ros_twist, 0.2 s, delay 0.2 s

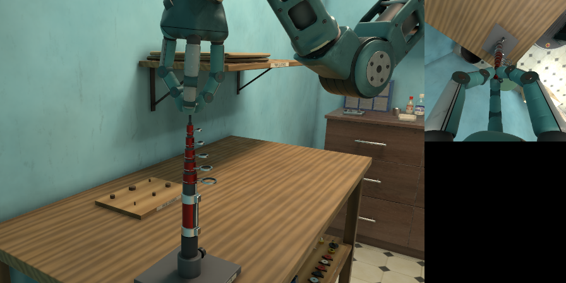R 425 375 299, 9 -2 -100, -100 -1 -9, 3, tips 0 -9 151, 9 5 151, -8 5 151. Base. Camera 144 834 378, 45 -86 -25, -88 -47 2

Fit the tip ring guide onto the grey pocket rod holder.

twist: {linear: {x: 0.000, y: 0.001, z: -0.003}, angular: {x: 0.00, y: 0.00, z: 0.00}}
gripper: {position: 0.000}
thumb: {thumb_x: 0.000, thumb_y: 0.000, thumb_z: 0.000}
index: {index_x: 0.000, index_y: 0.000, index_z: 0.000}
middle: {middle_x: 0.000, middle_y: 0.000, middle_z: 0.000}
cmd_vel: {linear: {x: 0.000, y: 0.000}, angular: {z: 0.00}}
